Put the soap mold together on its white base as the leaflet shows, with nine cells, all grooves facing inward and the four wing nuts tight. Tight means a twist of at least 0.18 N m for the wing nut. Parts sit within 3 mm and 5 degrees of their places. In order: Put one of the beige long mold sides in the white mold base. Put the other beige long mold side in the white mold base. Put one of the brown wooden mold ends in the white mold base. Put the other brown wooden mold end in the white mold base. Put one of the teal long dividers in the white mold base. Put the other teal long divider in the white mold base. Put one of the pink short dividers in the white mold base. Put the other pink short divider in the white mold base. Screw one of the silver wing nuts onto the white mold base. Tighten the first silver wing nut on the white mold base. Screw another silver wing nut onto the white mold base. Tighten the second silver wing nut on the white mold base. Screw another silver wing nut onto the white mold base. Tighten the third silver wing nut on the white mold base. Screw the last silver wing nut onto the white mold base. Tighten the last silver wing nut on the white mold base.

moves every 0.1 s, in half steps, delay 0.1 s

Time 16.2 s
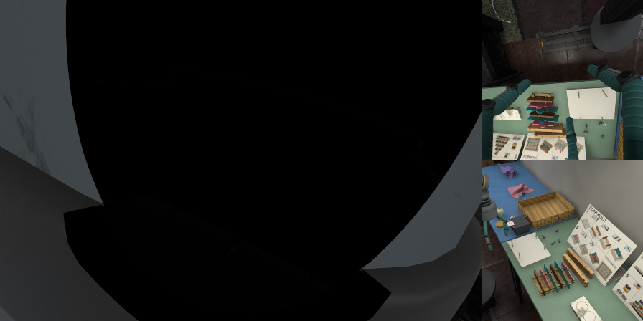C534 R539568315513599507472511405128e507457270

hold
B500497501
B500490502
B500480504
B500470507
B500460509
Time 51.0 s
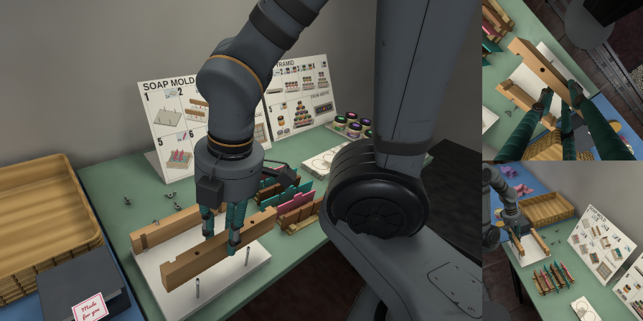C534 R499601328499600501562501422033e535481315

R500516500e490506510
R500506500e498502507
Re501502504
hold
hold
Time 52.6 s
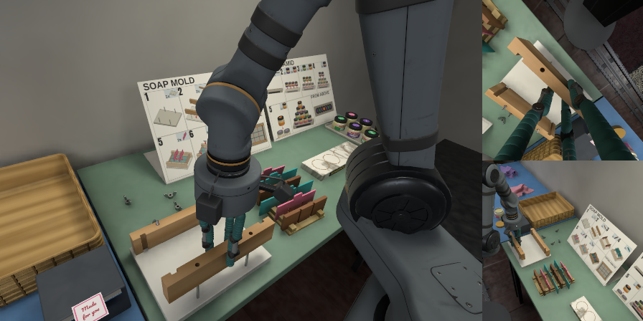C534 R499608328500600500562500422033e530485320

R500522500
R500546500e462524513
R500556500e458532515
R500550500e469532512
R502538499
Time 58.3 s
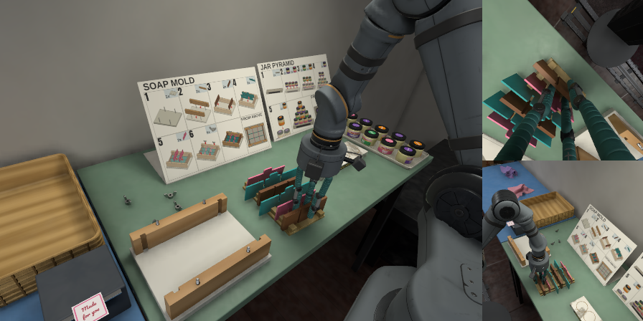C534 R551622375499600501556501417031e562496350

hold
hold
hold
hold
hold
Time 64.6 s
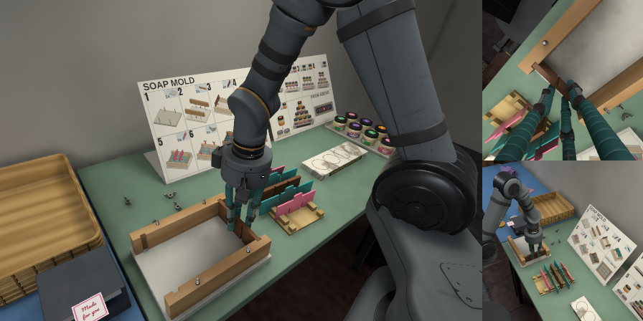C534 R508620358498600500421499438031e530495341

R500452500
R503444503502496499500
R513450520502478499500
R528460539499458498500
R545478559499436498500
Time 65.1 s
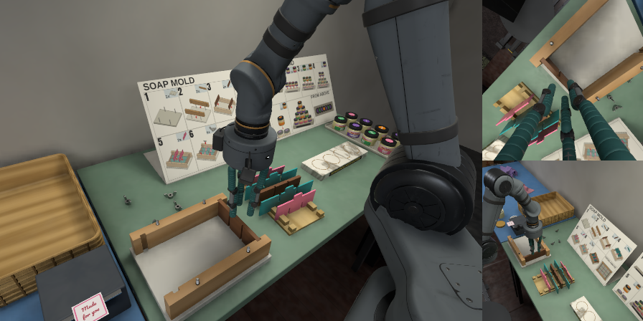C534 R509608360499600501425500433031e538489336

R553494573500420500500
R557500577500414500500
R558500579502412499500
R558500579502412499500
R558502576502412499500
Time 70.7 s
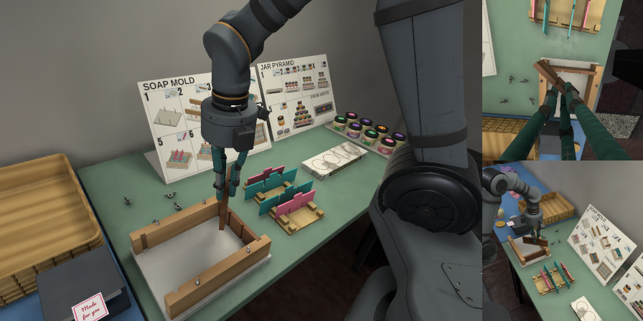C534 R494597354500600500600500503016e535488331

R425500422500448500500
R423500420498448501500
R423500423498448501500e452514472
R424504425498448501500
R432508431498452501500
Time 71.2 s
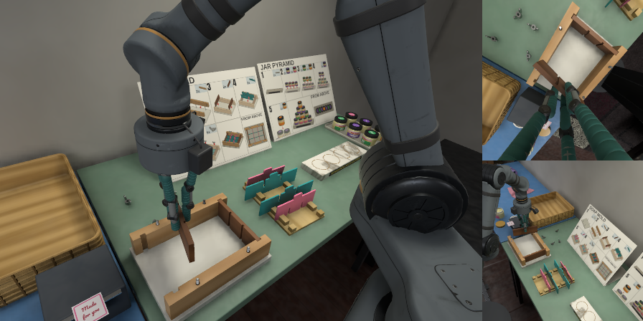C534 R475597335501600501589499546016e524490324

R455520454498470501500
R483528483
R499524498500498503500
R503514503
hold
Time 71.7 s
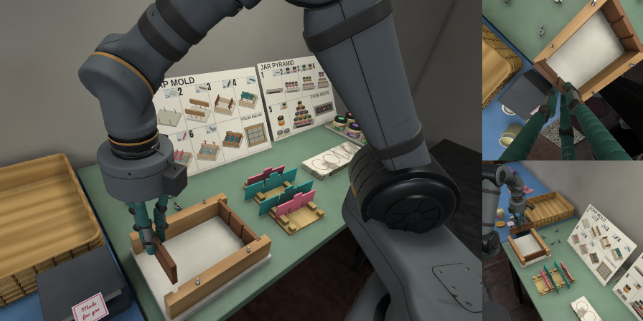C534 R467602327500600500578500562016e514494320

R500502500
hold
hold
hold
R500508500
R499518498
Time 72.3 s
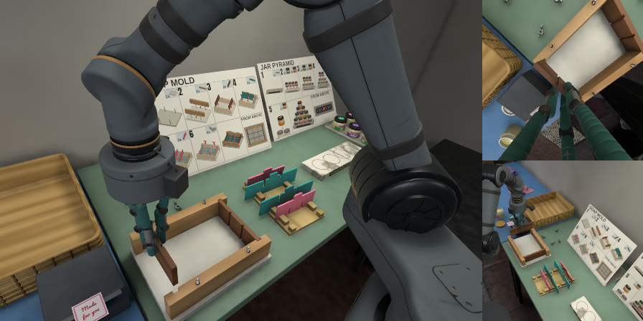C534 R467603327500600500578500562016e514494320

R500520500
R500514500
R502512499500502500500
R500512500
R500512500
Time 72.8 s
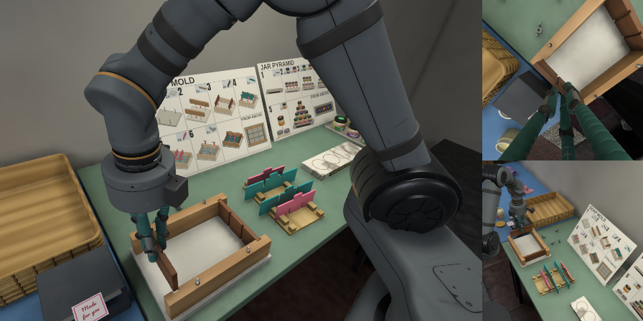C534 R467607327500600500579500561016e512496320

R500510500
hold
hold
hold
R500518500
R500538500
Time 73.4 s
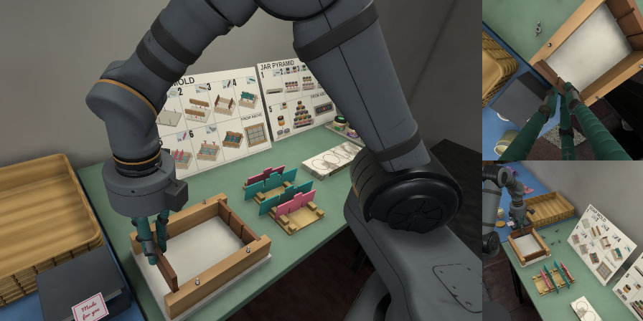C534 R467609327500600500579500561016e511496321

R500548500
R500544500
R501530502
R500516500
R500506500
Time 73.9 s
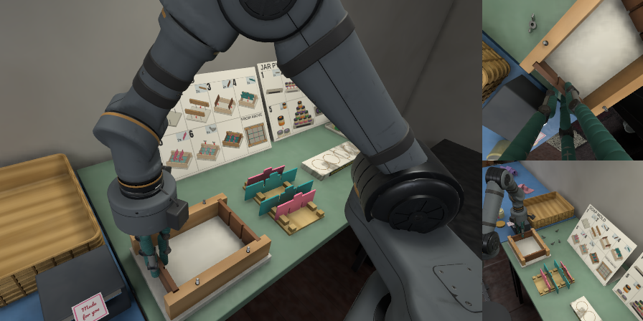C534 R467619327500600500579500561016e506502321

R500504500500500500514
hold
hold
hold
hold
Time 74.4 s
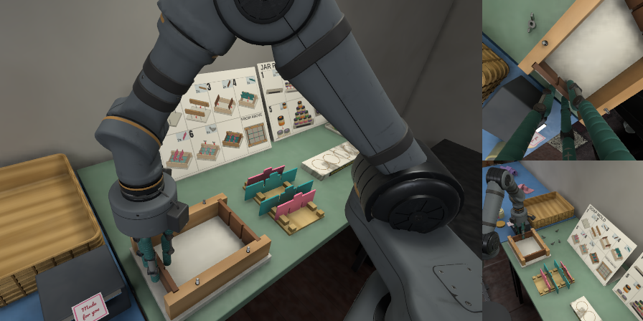C534 R467620327500600500579500561031e505502321

hold
R500484500
R500468500
R500454500
R501446502500502500494
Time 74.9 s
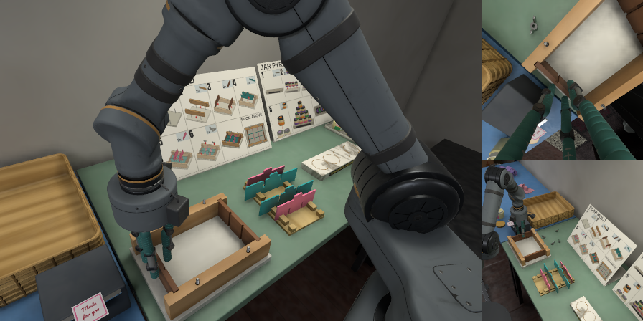C534 R467616327500600500579500561031e507500321

R515442519500510500500
R531446539500522500500
R553468563499538498500
R564490577499548498500
R570500585500552500500
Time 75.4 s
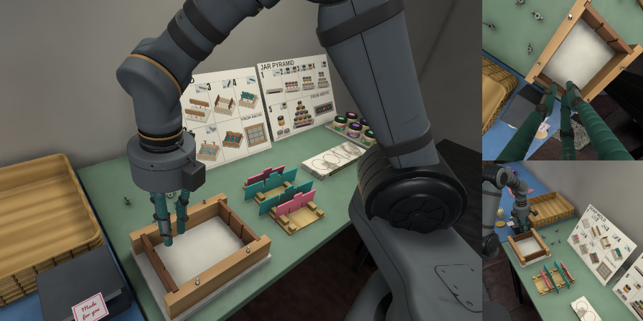C534 R476604337500600500590500544025e518493324

R573502585502552499500
R572500583502552499500
R568500584500552500500
R568500584500552500500
R570500585502552499500e546508538
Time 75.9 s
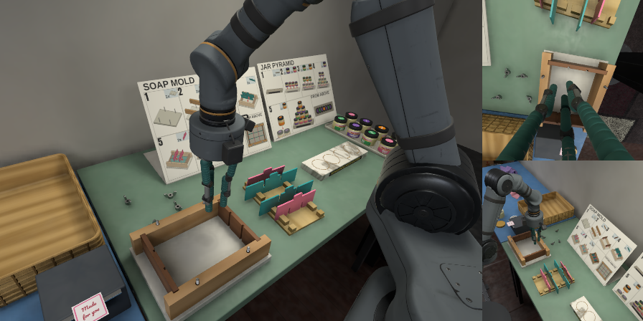C534 R497604361499600500600501491025e534492336

R570500585502552499500
R572500583500550500500
R570500585500550500500
R570500585502552499500
R569500583502550499500
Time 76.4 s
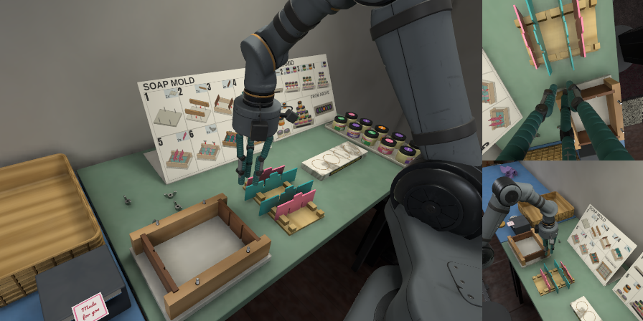C534 R514604382499600499587500450024e543494345

R569502583502552499500
R566508583502550499500
R560514575502546499500
R539524546503528500500
R514530517
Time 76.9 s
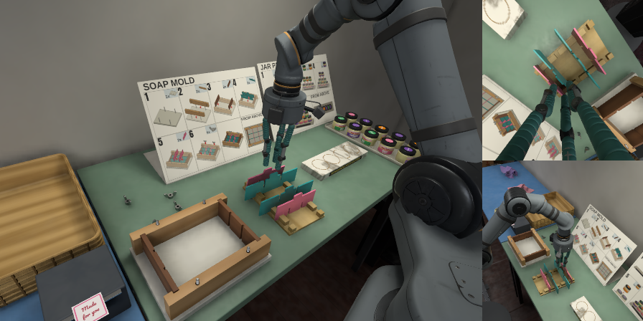C534 R532606402500600499557500418025e551499357

R500524500
R499514498
R500506500
R500502500500500500500
hold
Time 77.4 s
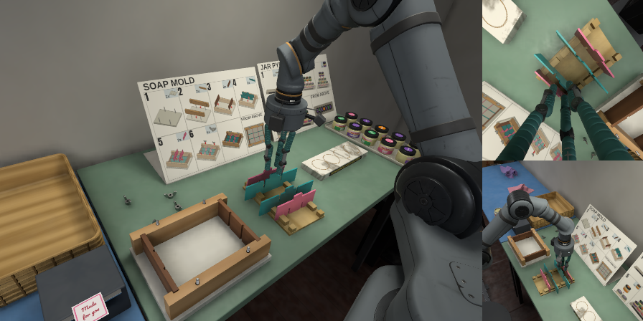C534 R532610403500600501556501417025e552501360

hold
hold
R500508500
R497520500
R497534500
R498542501
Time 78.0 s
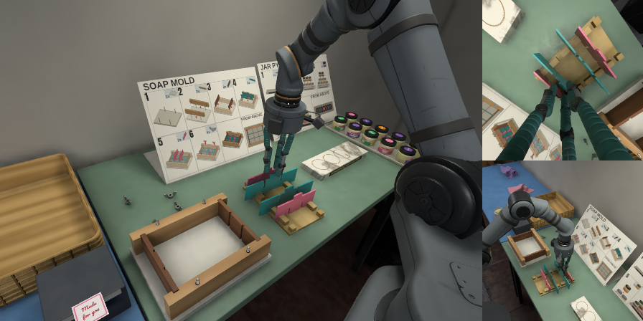C534 R532613403500600500556501417025e551502361

R500538500
R500530500
R500516500500500500500
hold
hold
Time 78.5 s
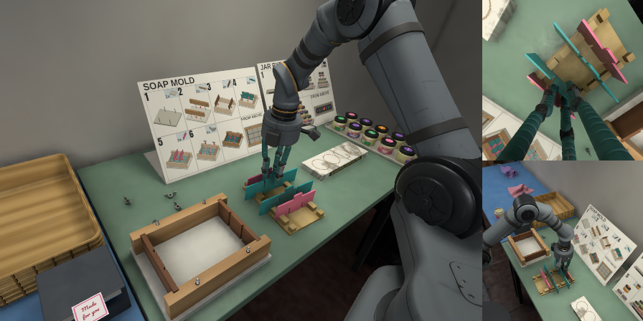C534 R532621403500600500556500417025e549507364

R500500500500500500475
hold
hold
hold
hold
hold
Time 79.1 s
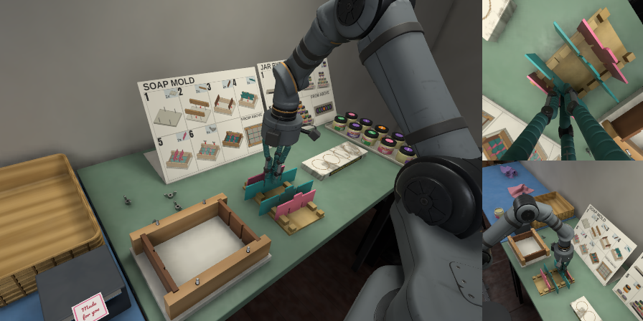C534 R532621403500600500556500417010e549507364

hold
hold
hold
hold
R500484500
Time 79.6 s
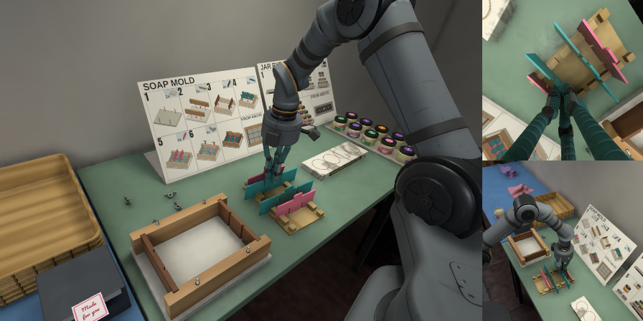C534 R532621403500600500556500417009e549507364

R500468500
R500454500
R500446500
R500442500
R499440498
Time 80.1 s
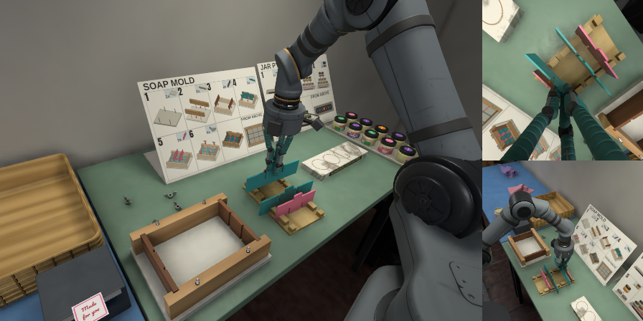C534 R532610403499600500556501417009e551501359

R492432491
R480428478
R458452451499498498500
R437484428499496498500e478482456
R427500418
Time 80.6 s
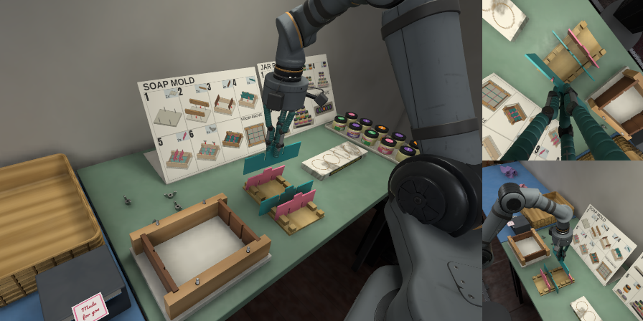C534 R527595398499600500556501417009e551494351

R428500417498496501500
R430500415498496501500
R430500415
R428500417497496500500
R429500418
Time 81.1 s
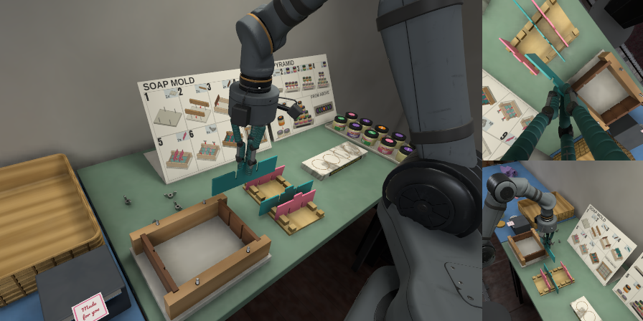C534 R508595376500600501558501419009e543490340

R428500417498496501500
R428502417
R429504418500496500500
R436510426
R460520453498498501500
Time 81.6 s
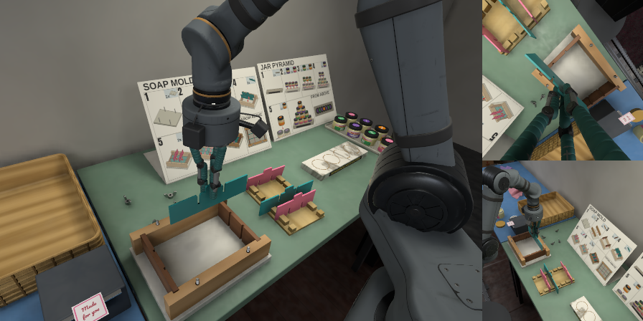C534 R489596354500600501561500421009e531489331

R485528481
R497522497
R501514502
hold
R500502500
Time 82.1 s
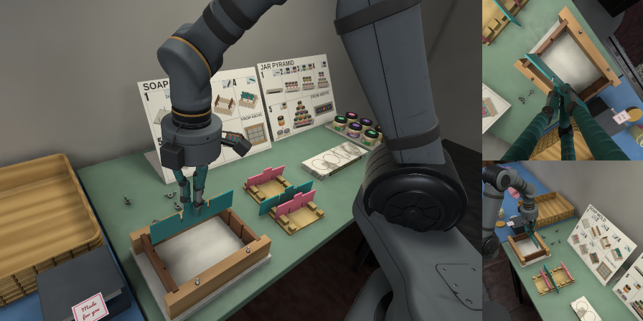C534 R483601348500600500562500421009e525491330

hold
hold
hold
R500510500
R500518500
R500520500
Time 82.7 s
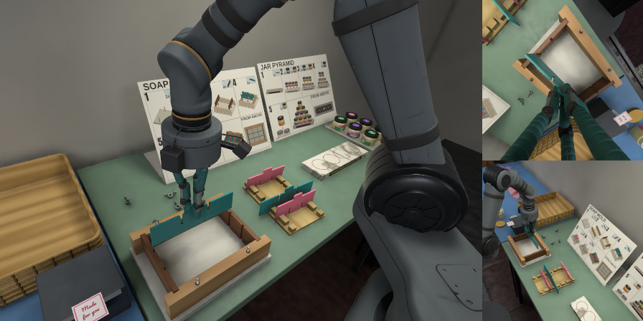C534 R483603348500600500562500421009e525491330

R501516502
R501512502
R500510500
R500510500
R502510499
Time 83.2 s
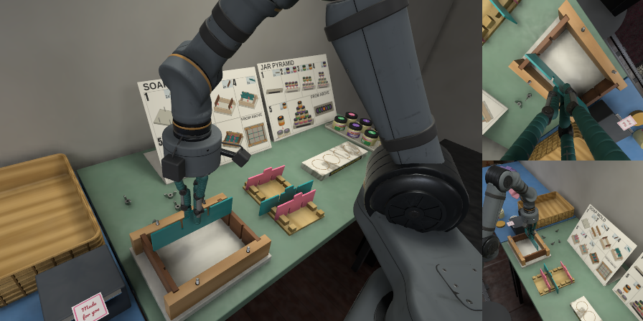C534 R483607348499600500562500421009e523493331

R502506499
R500502500
hold
hold
R500518500
R500538500
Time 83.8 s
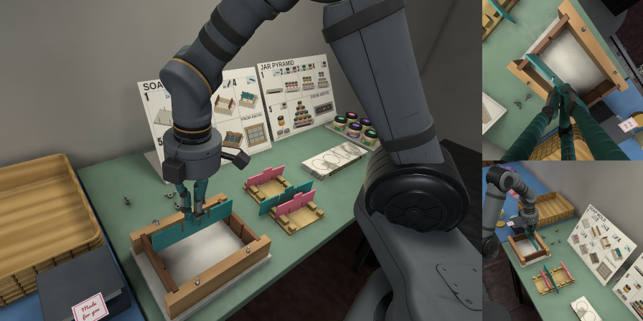C534 R483608348499600500562500421009e522493331

R500548500
R498544501
R500530500
R500518500
hold
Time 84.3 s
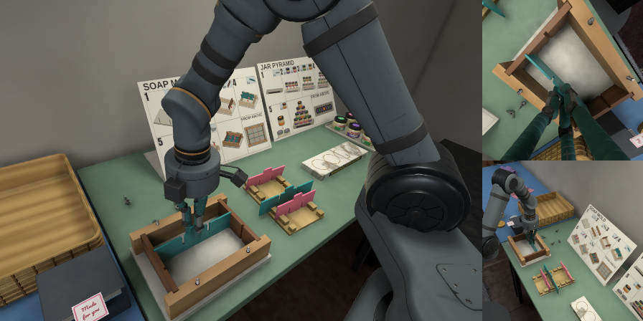C534 R483619348500600500562500421009e516498334

R500504500500500500515
hold
hold
hold
hold
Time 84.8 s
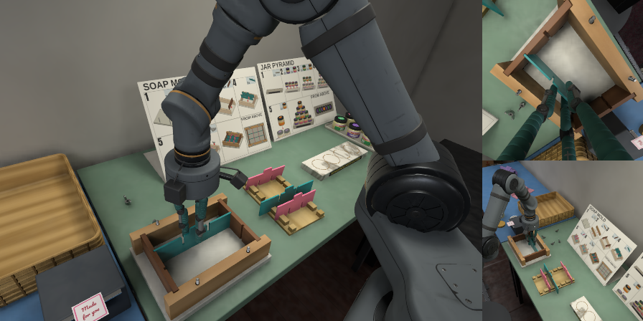C534 R483619348500600500562500421024e516499334

R500498500
hold
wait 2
R500486500
R500472500
R500458500
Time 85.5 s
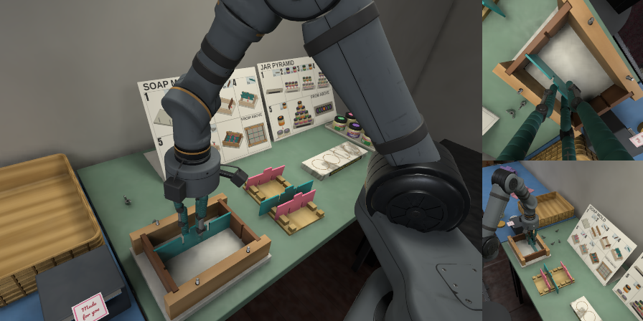C534 R483617348500600500562500421024e517498333

R503450500
R517446512
R537450527500502500500
R561470544
R578490556499504498500
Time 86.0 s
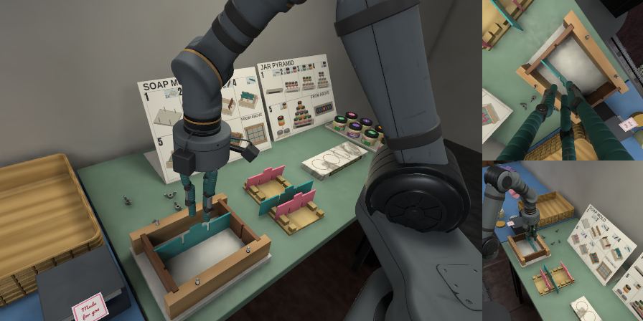C534 R488604352499600500561501421024e526491332

R584500561
R584500561
R584500561502504499500e557502523
R584500561
R584500561502504499500
